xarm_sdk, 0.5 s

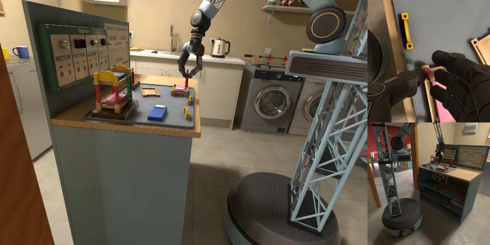R 635 98 955, 1 37 -93, 98 17 7, 9, tips 0 -16 175, 30 13 177, 0 17 178, -30 13 177. Base. Camera 184 1088 1139, 38 -83 -40, -89 -44 8
arm.set_servo_cartesian([635.2, 98.4, 954.7, 175.4, -21.5, 101.4])
arm.set_gripper_position(51)
arm.move_thumb(0.0, -15.7, 175.1)
arm.move_index(30.3, 12.9, 177.5)
arm.move_middle(0.0, 16.8, 178.4)
arm.move_ring(-30.3, 13.3, 177.4)
base.move(0.0, 0.0, 0.0)

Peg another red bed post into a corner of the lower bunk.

arm.set_servo_cartesian([634.5, 98.8, 929.5, 175.1, -21.3, 101.5])
arm.set_gripper_position(0)
arm.move_thumb(0.0, -13.3, 174.3)
arm.move_index(30.3, 13.3, 177.6)
arm.move_middle(0.0, 12.2, 177.0)
arm.move_ring(-30.3, 13.6, 177.4)
